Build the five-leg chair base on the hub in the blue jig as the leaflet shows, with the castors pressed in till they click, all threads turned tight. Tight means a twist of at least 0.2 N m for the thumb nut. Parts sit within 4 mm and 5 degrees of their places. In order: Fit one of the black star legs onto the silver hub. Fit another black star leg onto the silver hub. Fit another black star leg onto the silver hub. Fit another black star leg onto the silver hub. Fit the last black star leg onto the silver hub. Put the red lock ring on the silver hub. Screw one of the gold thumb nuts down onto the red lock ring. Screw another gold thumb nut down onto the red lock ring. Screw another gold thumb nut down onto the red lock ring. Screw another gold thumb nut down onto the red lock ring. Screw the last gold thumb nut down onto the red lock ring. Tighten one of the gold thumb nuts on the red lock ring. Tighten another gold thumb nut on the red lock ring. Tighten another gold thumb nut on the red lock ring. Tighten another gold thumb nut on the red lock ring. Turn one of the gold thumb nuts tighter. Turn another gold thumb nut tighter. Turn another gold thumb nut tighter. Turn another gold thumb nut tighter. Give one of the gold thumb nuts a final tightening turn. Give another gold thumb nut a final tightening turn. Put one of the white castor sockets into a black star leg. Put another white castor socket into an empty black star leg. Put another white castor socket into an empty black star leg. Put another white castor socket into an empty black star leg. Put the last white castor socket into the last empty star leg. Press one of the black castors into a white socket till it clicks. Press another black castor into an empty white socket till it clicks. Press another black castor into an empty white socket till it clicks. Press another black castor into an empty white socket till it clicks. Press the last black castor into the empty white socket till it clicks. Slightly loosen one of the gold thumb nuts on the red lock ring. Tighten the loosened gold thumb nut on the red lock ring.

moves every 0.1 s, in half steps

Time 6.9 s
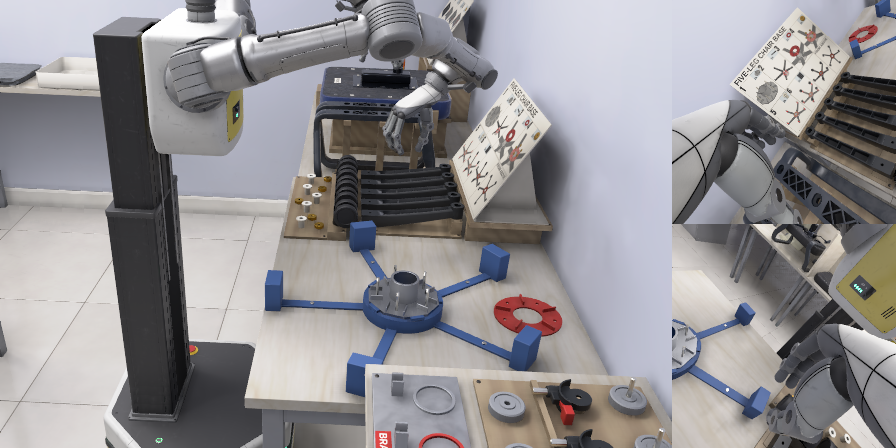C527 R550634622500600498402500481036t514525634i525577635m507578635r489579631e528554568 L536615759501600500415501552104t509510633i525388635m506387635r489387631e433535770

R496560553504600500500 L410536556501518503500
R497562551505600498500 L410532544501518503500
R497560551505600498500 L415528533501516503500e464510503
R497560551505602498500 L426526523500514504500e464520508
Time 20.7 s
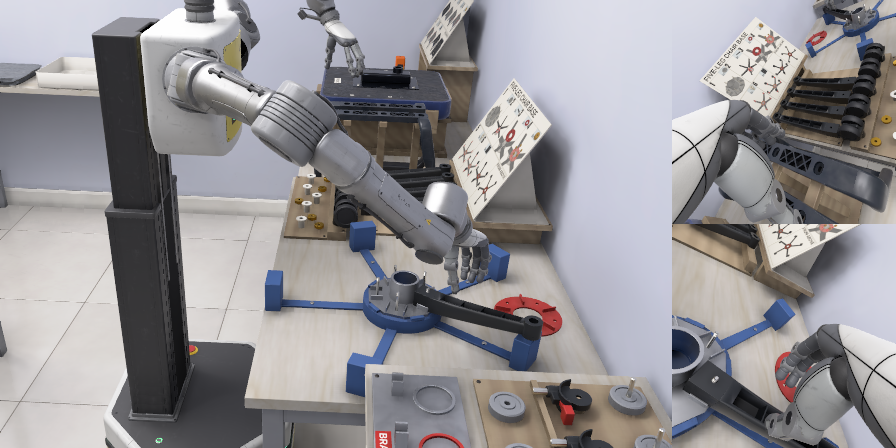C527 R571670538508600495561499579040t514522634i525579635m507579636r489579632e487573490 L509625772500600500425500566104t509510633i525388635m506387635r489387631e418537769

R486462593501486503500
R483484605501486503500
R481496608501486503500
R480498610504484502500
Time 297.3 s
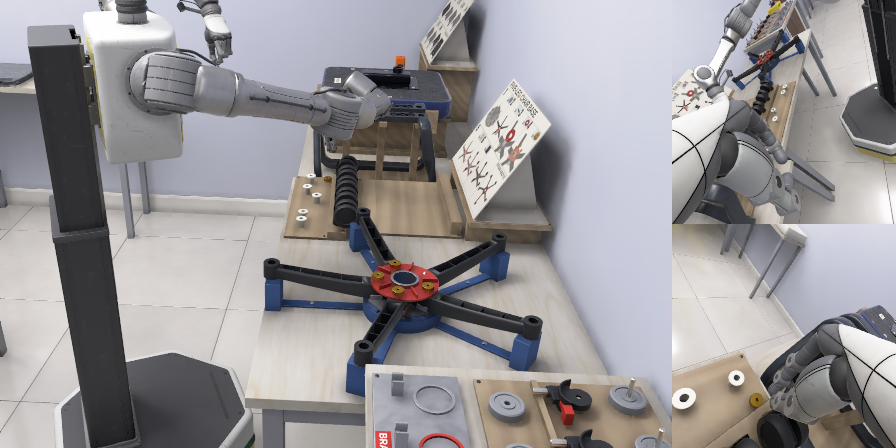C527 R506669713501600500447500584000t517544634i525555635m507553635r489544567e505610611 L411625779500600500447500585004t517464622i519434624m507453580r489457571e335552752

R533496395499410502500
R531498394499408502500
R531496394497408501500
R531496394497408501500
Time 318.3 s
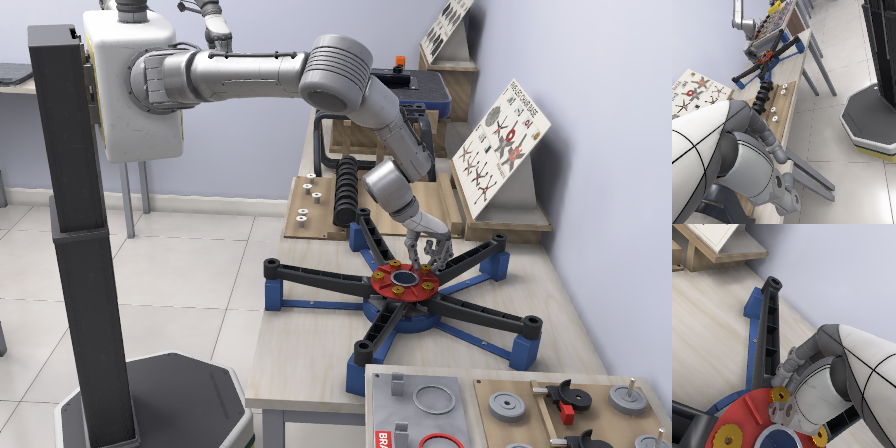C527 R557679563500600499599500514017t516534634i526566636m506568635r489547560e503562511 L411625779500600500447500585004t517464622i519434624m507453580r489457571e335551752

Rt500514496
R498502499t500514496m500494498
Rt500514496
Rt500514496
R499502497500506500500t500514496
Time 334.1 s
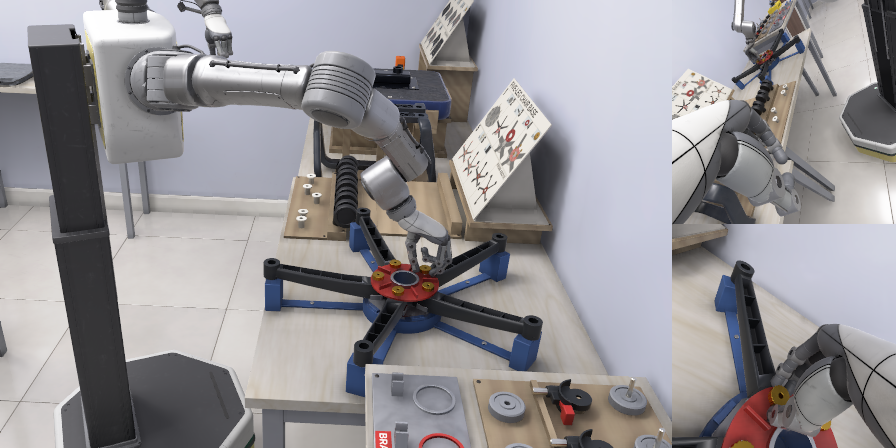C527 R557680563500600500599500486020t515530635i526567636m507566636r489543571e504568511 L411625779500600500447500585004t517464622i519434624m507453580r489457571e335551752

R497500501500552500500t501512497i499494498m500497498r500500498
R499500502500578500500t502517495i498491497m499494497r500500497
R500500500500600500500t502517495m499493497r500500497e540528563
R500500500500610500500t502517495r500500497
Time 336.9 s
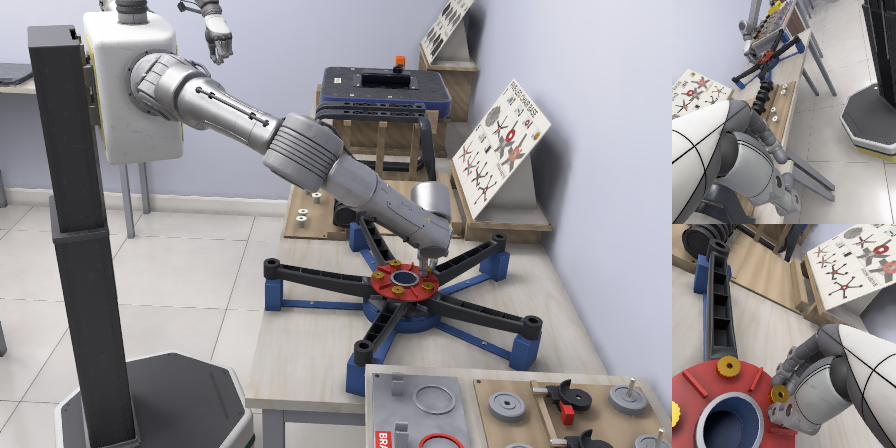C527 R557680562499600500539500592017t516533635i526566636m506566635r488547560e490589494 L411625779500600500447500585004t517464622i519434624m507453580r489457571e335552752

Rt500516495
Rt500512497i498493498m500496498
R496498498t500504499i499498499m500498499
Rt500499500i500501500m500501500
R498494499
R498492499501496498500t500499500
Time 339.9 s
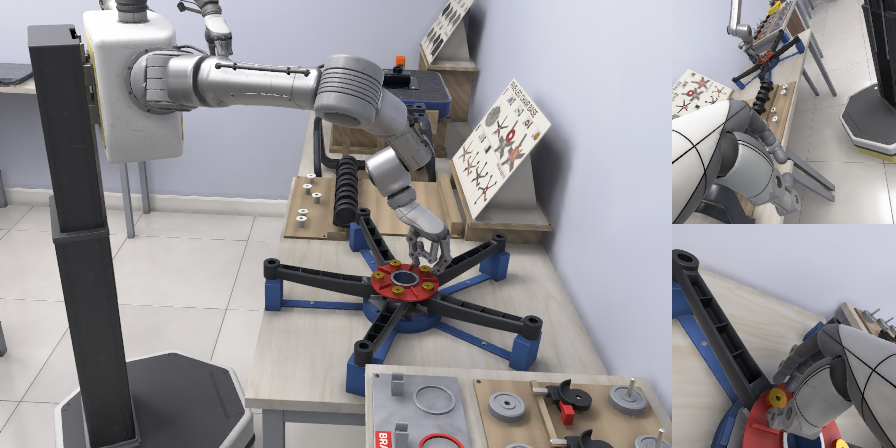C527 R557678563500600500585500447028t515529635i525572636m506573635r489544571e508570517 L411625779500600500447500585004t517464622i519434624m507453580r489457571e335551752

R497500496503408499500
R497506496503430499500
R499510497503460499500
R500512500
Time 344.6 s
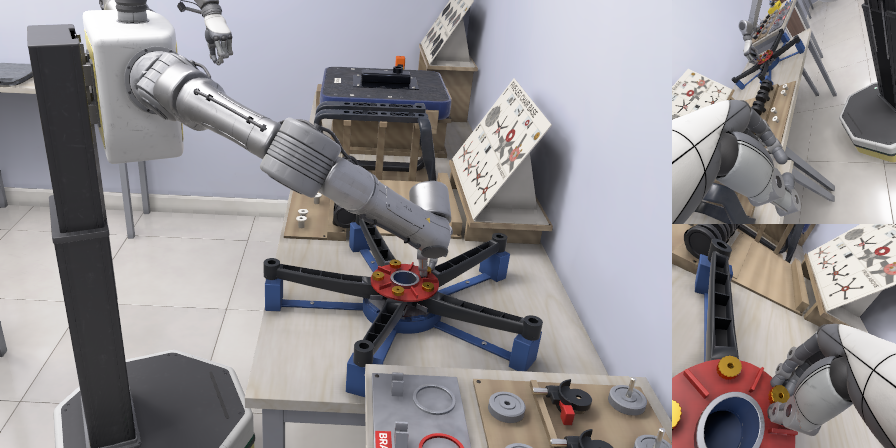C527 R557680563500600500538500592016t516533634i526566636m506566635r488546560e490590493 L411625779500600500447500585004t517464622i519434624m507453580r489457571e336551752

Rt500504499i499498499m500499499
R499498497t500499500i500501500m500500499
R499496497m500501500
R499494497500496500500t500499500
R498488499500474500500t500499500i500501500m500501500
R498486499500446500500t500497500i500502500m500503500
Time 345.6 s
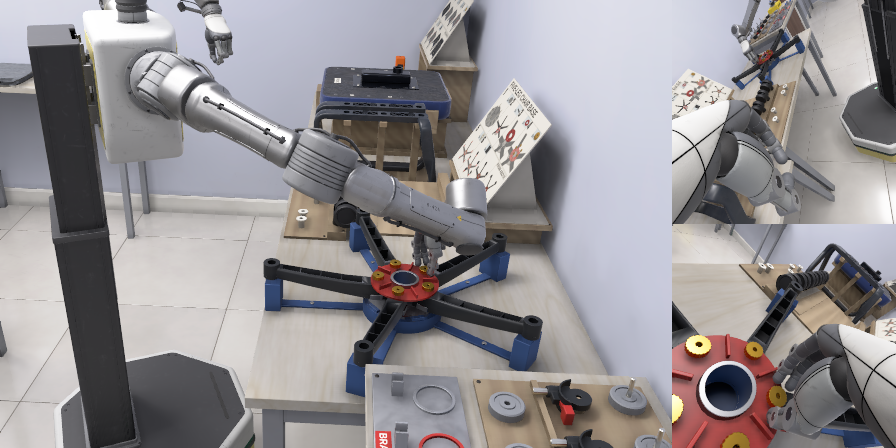C527 R557678562500600500464500593028t515529635i526573636m506573635r489545565e499598505 L411625779500600500447500585004t517464622i519434624m507453580r489457571e335551752

R501498503497390501500m500499500r501499505
R499496502497390501500r501499504
R497496501497390501500r500499503
R499496502496390500500
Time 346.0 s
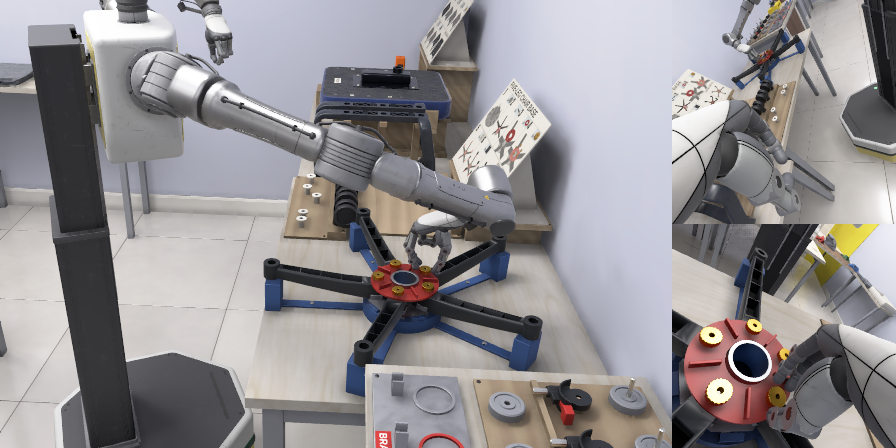C527 R557678562501600502407500537027t515529635i526572636m506573635r490544571e510600523 L411625779500600500447500585004t517464622i519434624m507453580r489457571e335551752

R499498502496390500500
R500498500496390500500
R498498499496390500500e523464545
R498496499497390501500
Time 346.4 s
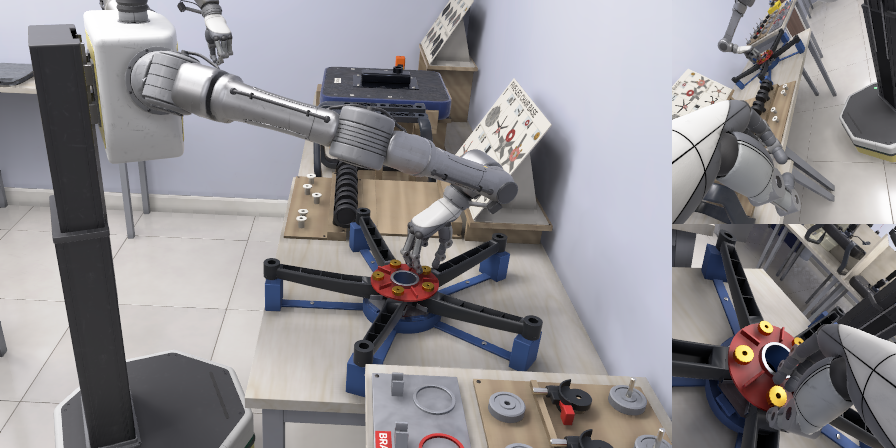C527 R558678563501600501409501458027t515529635i526572636m506573635r489544571e516594534 L411625779500600500447500585004t517464622i519434624m507453580r489457571e335551752

R498496499497390501500
R498498499498392499500
R496498498498390499500
R496498498498390499500
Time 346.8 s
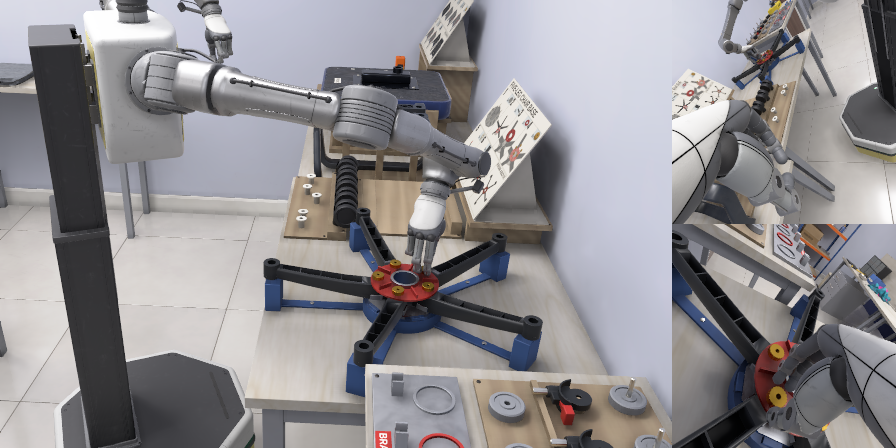C527 R557678563500600500468500405027t515529635i526572636m506573635r489544571e516585533 L411625779500600500447500585004t517464622i519434624m507453580r489457571e335551752

R499498497498390499500
R499498497500392500500
R498498499500392500500
R496498498501394498500e474460452
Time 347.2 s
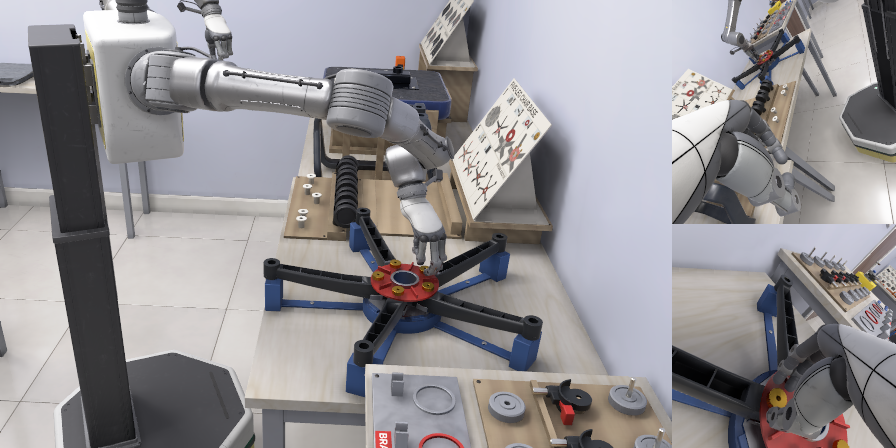C527 R557678563500600500547500412027t515529635i526572636m506573635r489544571e513577524 L411625779500600500447500585004t517464622i519434624m507453580r489457571e335551752

R496502498501408498500
R496504498503430499500
R497510496502460501500
R497512496
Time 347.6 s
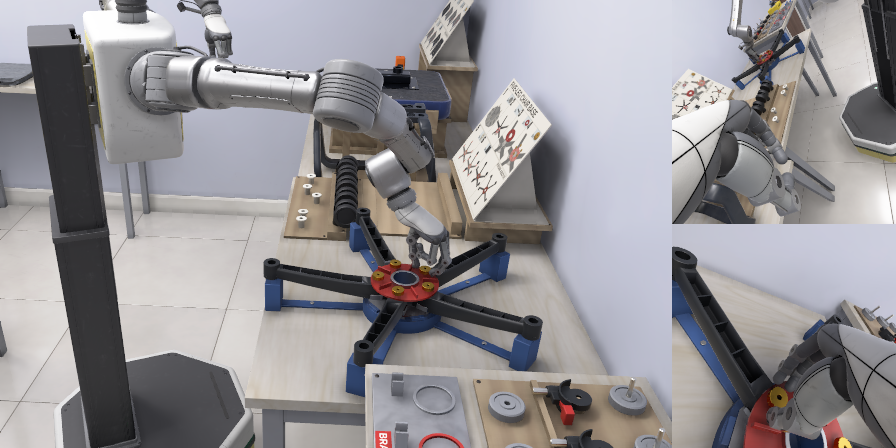C527 R557679563500600500585500447027t515529635i526572636m506572635r489544571e508572516 L411625779500600500447500585004t517464622i519434624m507453580r489457571e335551752

R498510499
hold
hold
hold
R498502499501502498500t500502500i500497499m500499500
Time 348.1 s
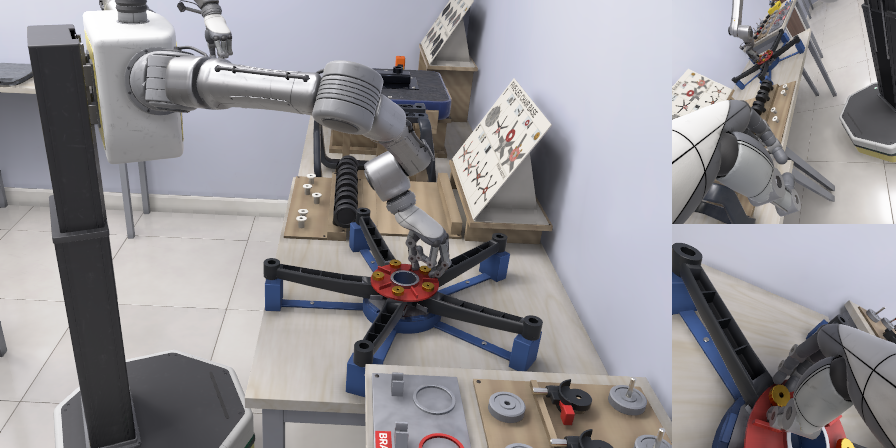C527 R557680563499600500585501448027t515530634i526572636m506572635r489544571e508572516 L411625779500600500447500585004t517464622i519434624m507453580r489457571e335551752

R498500499501504498500t501505500i500493499m500496500
R500502500500508500500i500494500m500496500
R501502498500510500500t501505500i500498500m500496500
R499502497500514500500t500500499i500502500m500495500
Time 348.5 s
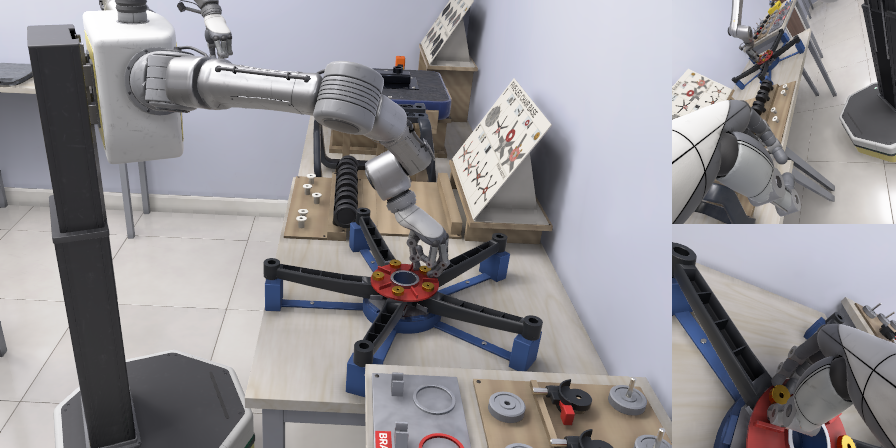C527 R557680563500600500583500444020t515532635i526568636m506569635r489544571e508573517 L411625779500600500447500585004t517464622i519434624m507453580r489457571e335551752

R498502499500520500500
R500502500501534498500t500504499i500497499m500500499
R500502500501552498500t501510498i499494499m500498498r500500499
R498502499500578500500t502516496i499492498m500495497r500500497
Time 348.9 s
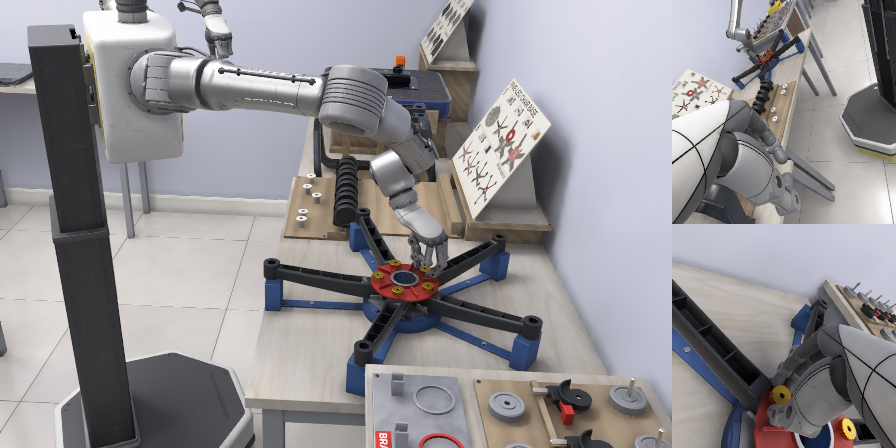C527 R557680563501600501566500425019t516533634i526567635m506569635r489544571e511575521 L411625779500600500447500585004t517464622i519434624m507453580r489457571e335551752

R499502497499598502500t502516496i499493498m500492497
R499500497499608502500t501515496r500500497
R499500497500610500500t501514496r500500497
R499502497500610500500t501514496r500500497
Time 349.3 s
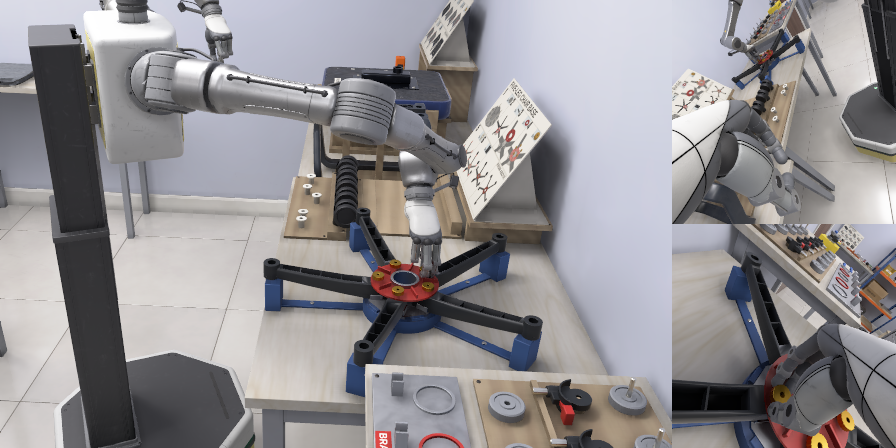C527 R557680563500600501507501400017t516534634i526566635m507569635r489544568e515584531 L411625779500600500447500585004t517464622i519434624m507453580r489457571e335551752

R499502497499610502500t501514496r500500497
R498500499499610502500t501514496r500501497
R498502499500610500500t501514496m499493498r500501497
R498502499501610498500t501514496r500501497
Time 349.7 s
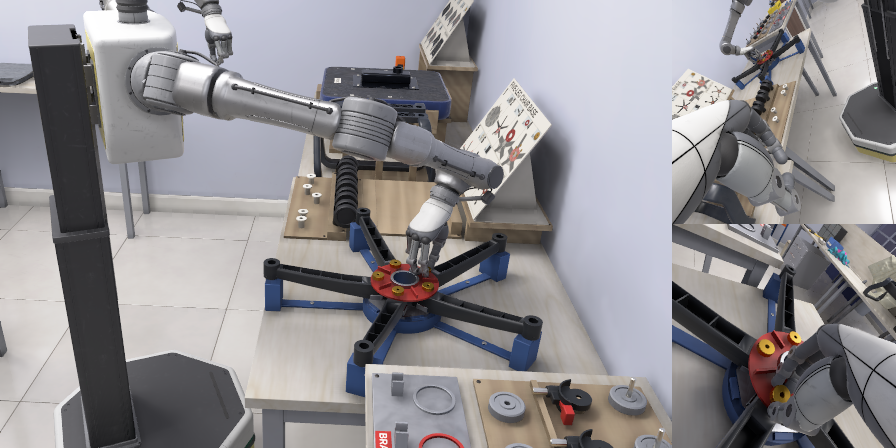C527 R558680563500600499425499434017t516534634i526566635m507568635r489544563e516594536 L411625779500600500447500585004t517464622i519434624m507453580r489457571e335551752

R496502498501608498500t501514496
R496502498503608499500t501514496m500492497r500501498
R498502499503608499500t501514496e483526465
R498502499501610498500t501514496r500502499
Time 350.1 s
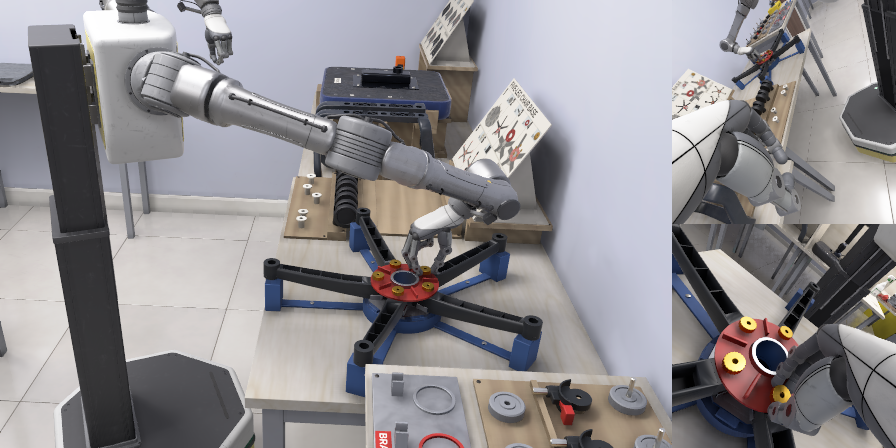C527 R557680562500600499400500508017t516534634i526566635m507568635r489545561e514600531 L411625779500600500447500585004t517464622i519434624m507453580r489457571e335551752

R498502499501610498500t501514496
R497502496501610498500t501516495
R496502491500612500500t502517495m499496499
R492502486502612501500t502518495i498492498
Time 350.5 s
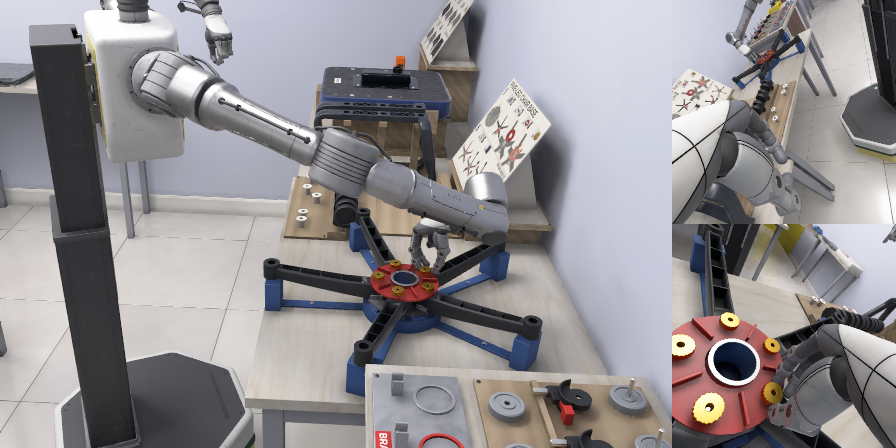C527 R559680565501600499436501577016t515532635i526566635m507561632r489547560e505602515 L411626780500600500446500584004t517464622i519434624m507453580r489457571e335551752

R485502482502612501500t502518495
R478502479501614503500t502517495m500499500
R468502480502610505500t501515495i500497499
R459502487502588508500t501512497i500498500m500498500
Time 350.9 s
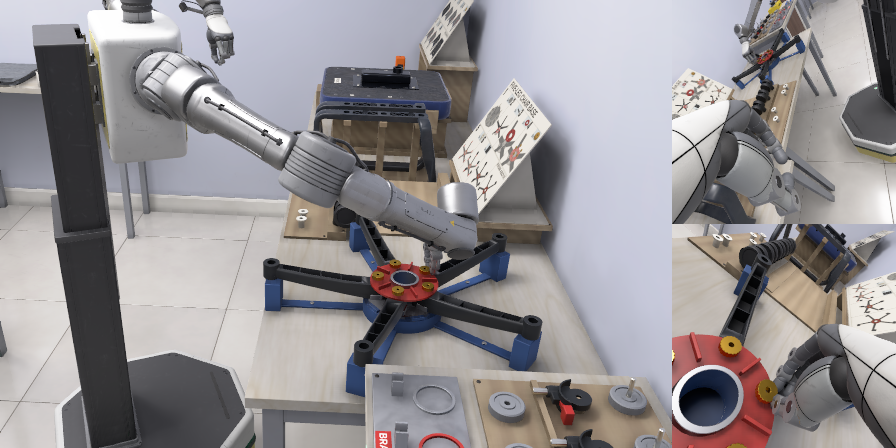C527 R561680563502600500511500599003t517543632i524563634m506561633r489547560e492596496 L412625779500600500447500585004t517464622i519434624m507453580r489457571e335551751

R468502496502560505500t500508498m500499500
R473502503501530503500t501510497
R476504507501510503500t501510496i499489497
Rt501510496
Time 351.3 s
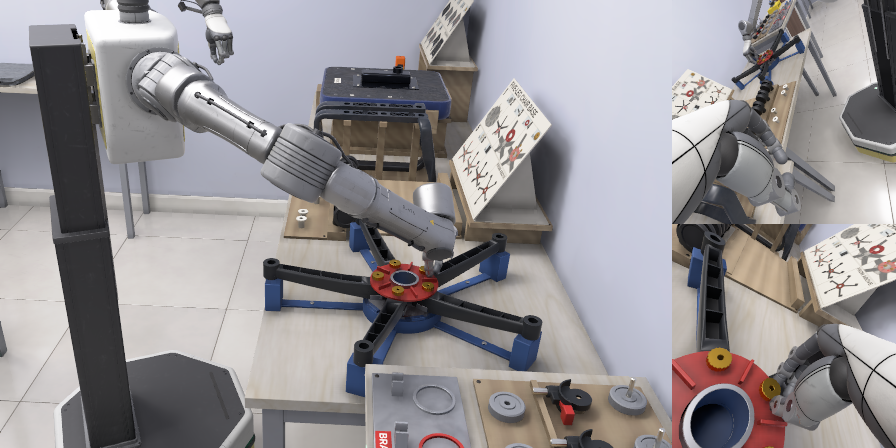C527 R560680561502600500539499592007t517541633i525569636m506560633r489547560e489592492 L412625778500600500447500585004t517464622i519434624m507453580r489457571e335551752

Rt501510496
Rt501510497
Rt500505498i500494498m500504501r500499502
Rt499495500i500501499m501510502r500497507
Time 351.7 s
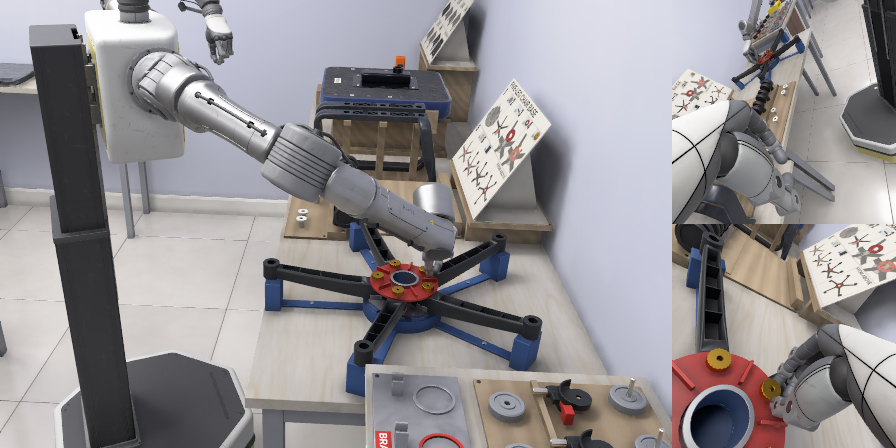C527 R560680561501600500539499592008t517540633i525568636m506560633r489547561e489592493 L412625778500600500447500585004t517464622i519434624m507453580r489457571e335551752

Rt498488501i501506499m501514502r500499508
Rt498487501r500497508
Rt498490501i501504500r500499505
Rt499493500i500502500
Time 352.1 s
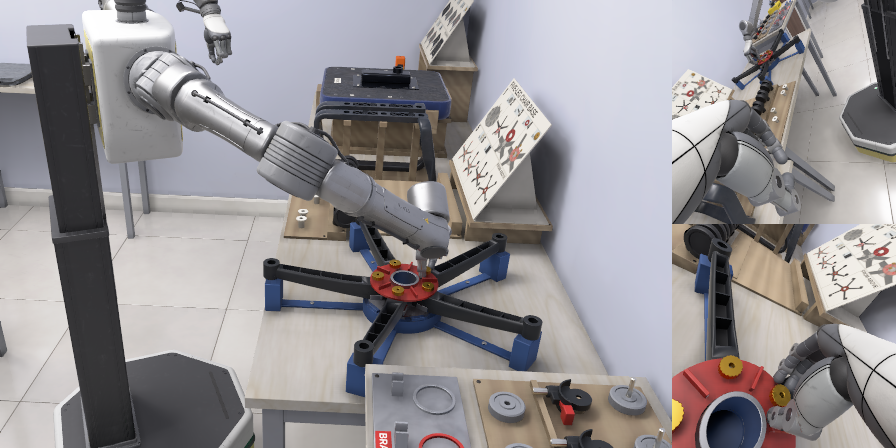C527 R557680563500600500539500592030t515528634i526574635m507574635r489543570e489592493 L410625779500600500447500585004t517464622i519434624m507453580r489457571e335551752

Rt499495500
Ri500499500
Ri500499500
hold
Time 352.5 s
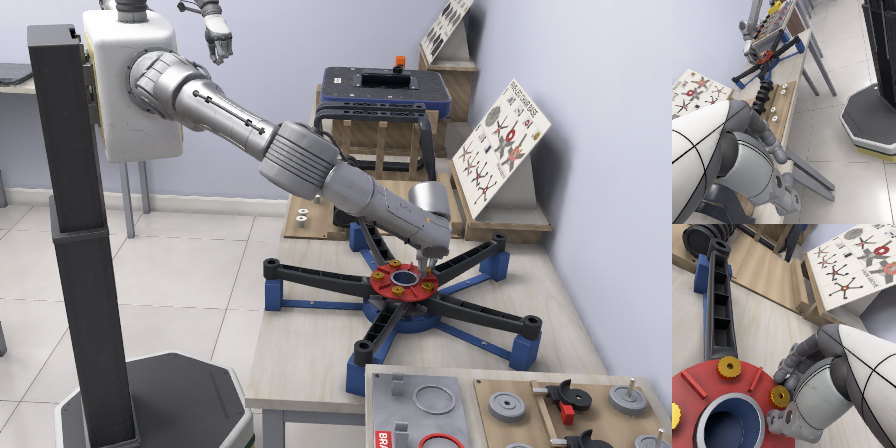C527 R557680563500600500539500592032t515526634i526574635m507574635r489543571e489592493 L411625779500600500447500585004t517464622i519434624m507453580r489457571e335551752

hold
hold
Rt500498501
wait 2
R499502497t500501500i500498500m500498500
R499500497t500503500i500499500m500499500
R499498497t501508498i499497499m500497499r500500498
R498494499500494500500t501513497i499494499m499494498r500500497
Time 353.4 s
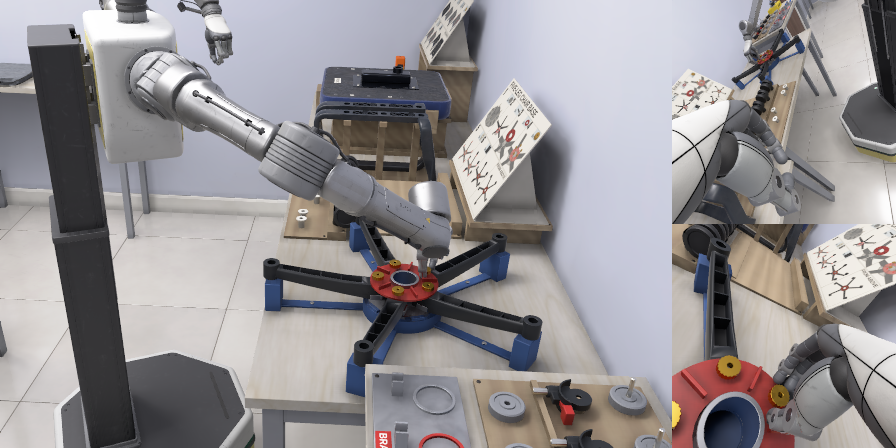C527 R557680563500600500539500592029t515528634i526573635m507573635r489543571e489592493 L411625779500600500447500585004t517464622i519434624m507453580r489457571e336551752

R498488499500472500500t501513497i499493499m499493498r500500497
R500484500500446500500t500510498i500495499r500500497
R500488500500416500500t499495502i501503501m500504502r500500503
R500494500500392500500t498492502m501506502
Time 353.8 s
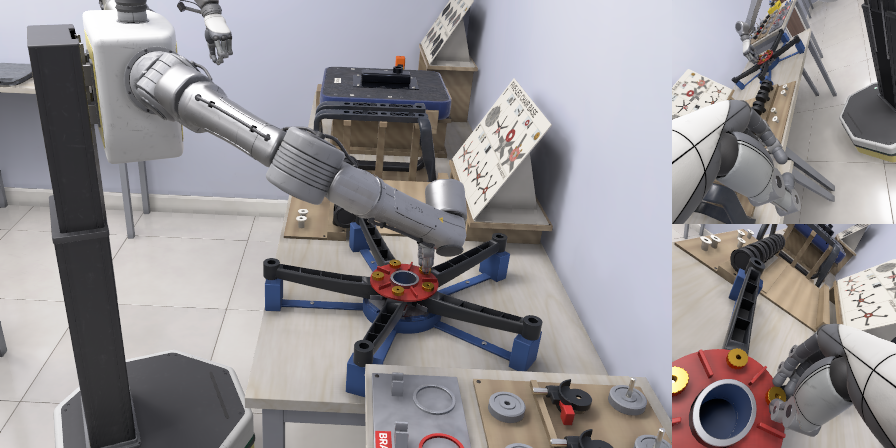C527 R557678562500600500502500600014t517537633i525568635m506568634r489543568e493596497 L411625779500600500447500585004t517464622i519434624m507453580r489457571e335551752

R502500501499382502500t498488502
R502500501499380502500t499495500i500501500m500502500
R499496502497380501500t500500499
R497494501497382501500t500502500
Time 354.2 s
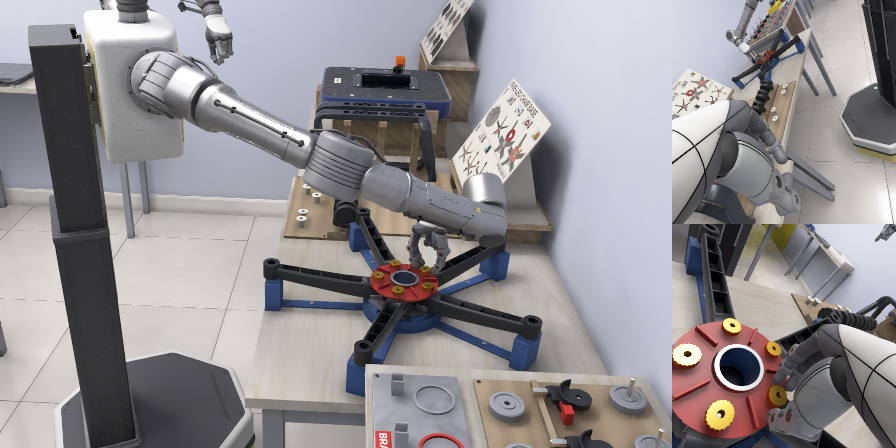C527 R558679562501600501424500565029t515527634i526572636m507573635r489544571e506602516 L412625779500600500447500585004t517464622i519434624m507453580r489457571e335551752

R499494502497380501500
R499496502496380500500
R499496502496380500500
R498496499496380500500e524460547
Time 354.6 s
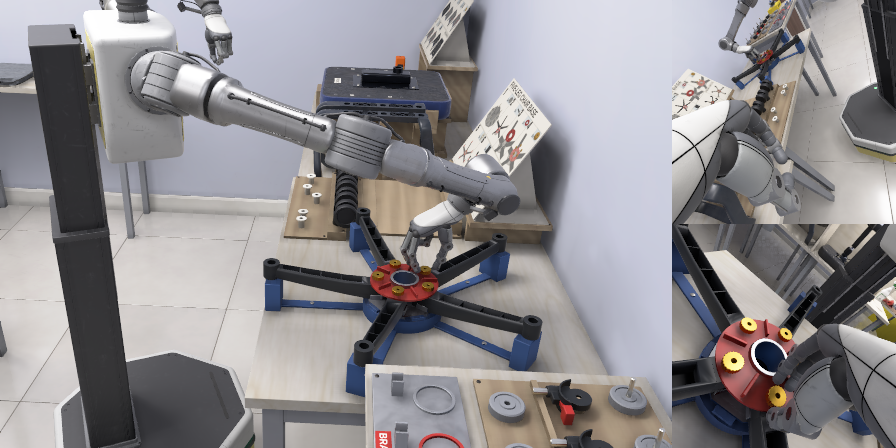C527 R557679563501600501401501483027t515529635i526572635m506573635r489544571e514598532 L411625779500600500447500585004t517464622i519434624m507453580r489457571e335551752

R498496499496382500500
R498496499496382500500
R498496499497380501500
R499496497497384501500
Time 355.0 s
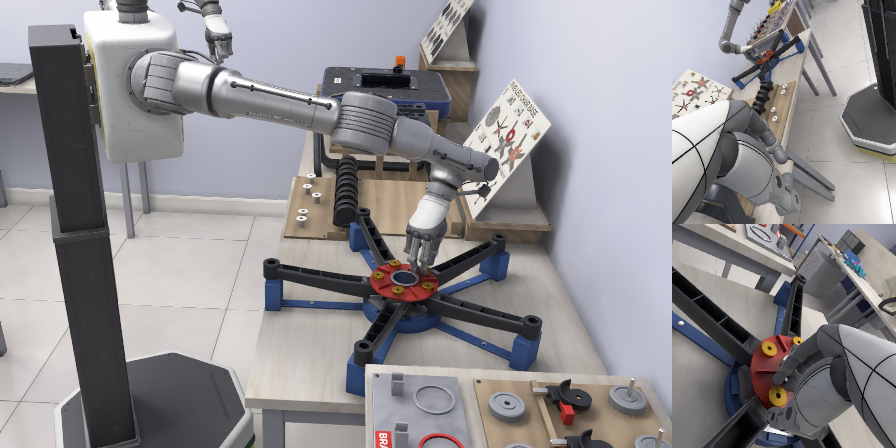C527 R557678563501600501441501419027t515529635i526572635m506573635r489544571e516588534 L411625779500600500447500585004t517464622i519434624m507453580r489457571e335551752

R499500497498402499500
R499504497500428500500
R498510499500460500500
R498512499
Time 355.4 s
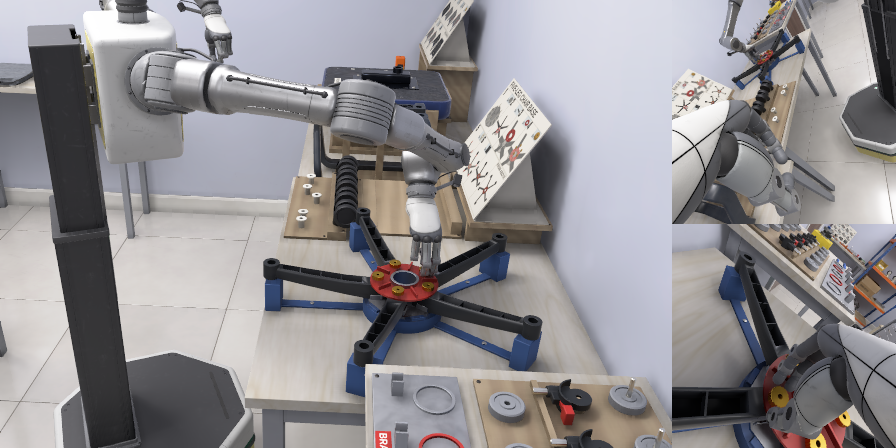C527 R557679563500600500503500400027t515529635i526572635m506573635r489544571e515583530 L411625779500600500447500585004t517464622i519434624m507453580r489457571e335551752

R498510499
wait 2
Rm501500501
Rt500503500i500498500
R498500495t501506500i500495500m500496501
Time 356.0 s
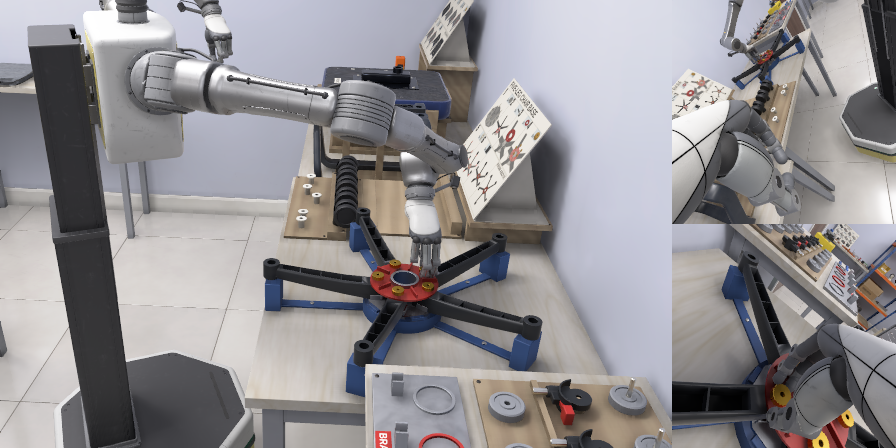C527 R557680563500600500504500400026t515529635i526572635m507571635r489544571e515584531 L411625779500600500447500585004t517464622i519434624m507453580r489457571e335551752

Ri500491500m500501500
R497502496t501506500i500495500
Rt500502500i500499500m500499500
Rt501510497i499496498m500494499r500500499
